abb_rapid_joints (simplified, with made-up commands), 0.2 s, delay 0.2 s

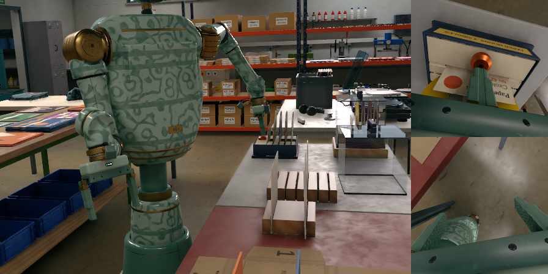R joints 10 -6 31 118 129 136 97, 374 -376 131, 30 0 -96, 0 -100 0, 110. L joints 75 131 -135 91 123 -29 -19, -57 657 104, 12 8 -99, -57 82 0, 0. Torso joints 491. Base. Camera 1324 -907 524, -74 65 -21, 67 75 -4
T_ROB_R: MoveAbsJ [9.6,-5.5,31.5,117.8,129.2,136.2,96.9], v10, fine, tool0;
T_ROB_R: g_MoveTo 110.0;
T_ROB_L: MoveAbsJ [74.7,130.9,-135.4,91.4,123.4,-28.8,-19.1], v10, fine, tool0;
T_ROB_L: g_MoveTo 0.0;
Set_torso [490.5];
Set_base [0.0,0.0,0.0];

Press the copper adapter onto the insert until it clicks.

T_ROB_L: MoveAbsJ [76.1,130.4,-136.8,90.5,123.2,-28.4,-19.4], v30, fine, tool0;
Set_base [-0.1,0.2,0.0];
